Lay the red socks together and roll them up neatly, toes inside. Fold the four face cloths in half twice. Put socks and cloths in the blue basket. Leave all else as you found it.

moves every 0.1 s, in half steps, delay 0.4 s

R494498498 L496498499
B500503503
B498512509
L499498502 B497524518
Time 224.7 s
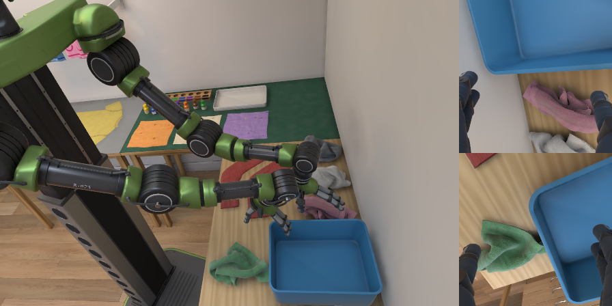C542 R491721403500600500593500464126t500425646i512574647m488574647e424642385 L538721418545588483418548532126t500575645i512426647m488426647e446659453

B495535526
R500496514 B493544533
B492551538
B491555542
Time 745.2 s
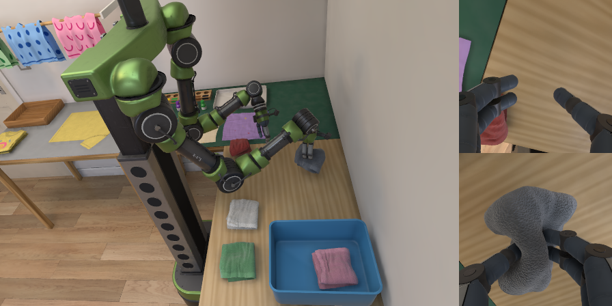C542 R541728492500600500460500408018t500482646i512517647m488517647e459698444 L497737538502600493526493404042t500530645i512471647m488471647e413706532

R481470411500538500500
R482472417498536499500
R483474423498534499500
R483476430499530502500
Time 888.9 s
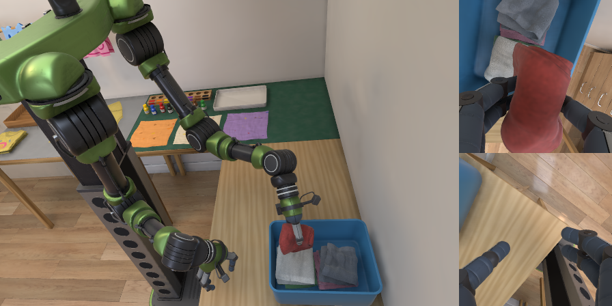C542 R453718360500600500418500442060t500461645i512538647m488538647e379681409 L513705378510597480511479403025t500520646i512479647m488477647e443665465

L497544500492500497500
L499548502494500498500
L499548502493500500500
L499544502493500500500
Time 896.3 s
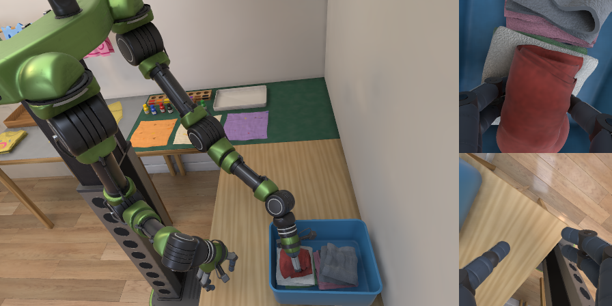C542 R453718360500600500418500442060t500461645i512538647m488538647e379681409 L511747384511599498509496401041t500531646i512473647m488473647e447659459

L499498502502500501500t500502501i500494500m500491500
Lt500503501i500494500m500490500
Lt500503500i500495499m500491499
Lt500504500i500494500m500490499
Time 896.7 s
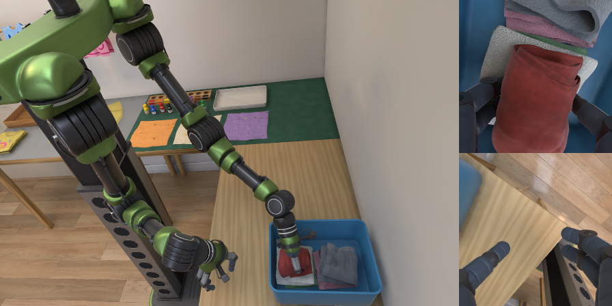C542 R453718360500600500418500442060t500461645i512538647m488538647e379681409 L511748384511599498509496401053t500538645i512468647m488468647e447659459

Lt500504500i500495500m500492499
Lt500506500i500494500m500491499
Lm500498500
L498498503501500498500t500506500i500494500m500499501
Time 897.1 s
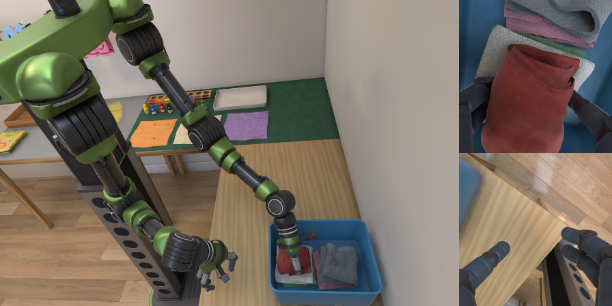C542 R453718360500600500418500442060t500461645i512538647m488538647e379681409 L512748384510599498510497400064t500541646i512461647m488458647e448658459

Li500495500m500501501
Lt500506500i500494500m500498501
hold
L497496500t500506500i500494500m500495500
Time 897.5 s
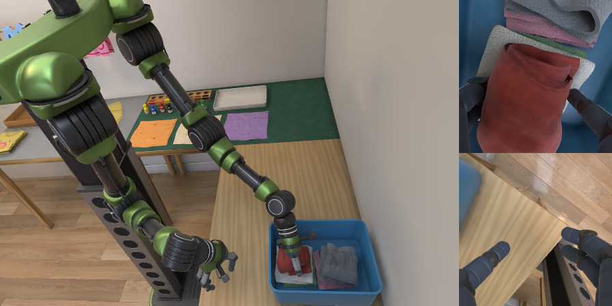C542 R453718360500600500418500442060t500461645i512538647m488538647e379681409 L512748384510599498510497400077t500546646i512455647m488449645e448658459

Lt500504500
Lt500506500i500494500m500492500
Lt500504500m500494500
Lm500497500
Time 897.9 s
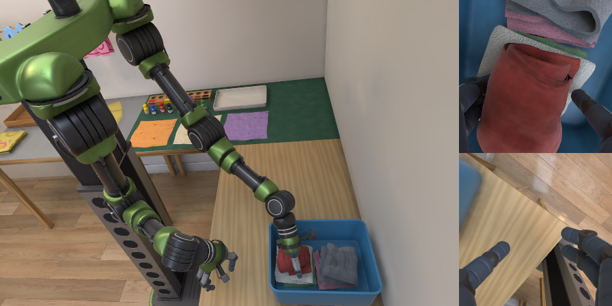C542 R453718360500600500418500442060t500461645i512538647m488538647e379681409 L512748384511599499509498400086t500552646i512449647m488449647e447658459

hold
hold
hold
hold
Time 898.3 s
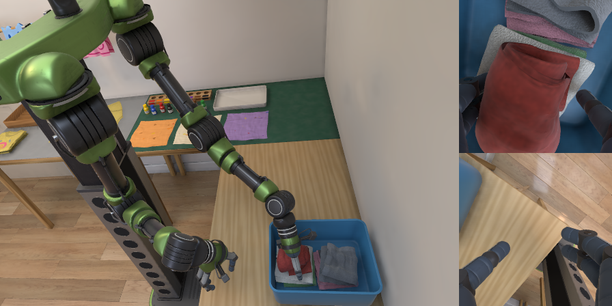C542 R453718360500600500418500442060t500461645i512538647m488538647e379681409 L511747384511599499509498400099t500559646i512443647m488442647e447658459

L498498503t500503500i500497500m500497500
L498498506t500505500i500495500m500495500
Lt500505500i500495500m500495500
L498496506t500504500i500496500m500496500
L498496506t500504500i500495500m500495500
Lt500504500i500495500m500495500
L497498508t500505500i500495500m500495500
hold
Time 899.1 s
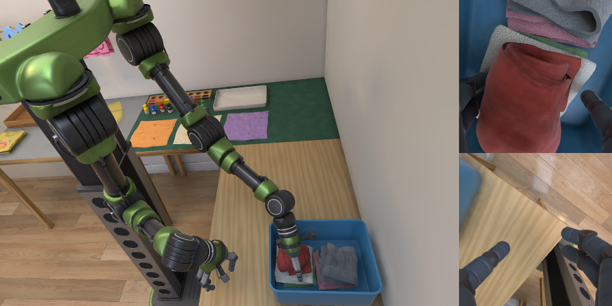C542 R453718360500600500418500442060t500461645i512538647m488538647e379681409 L511747385511599499509498400109t500564646i512438647m488438647e447659459

hold
hold
hold
L498482503
